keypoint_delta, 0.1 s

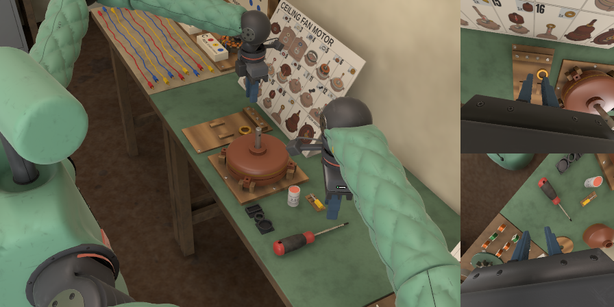R 196 764 737, 0 100 0, 6 0 100, 30. L 56 850 1252, -1 100 0, 34 0 -94, 18. Camera 963, 0 65 76, 100 1 0

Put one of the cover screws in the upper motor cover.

R500500500500500501500499501 L498527539501500503497499501
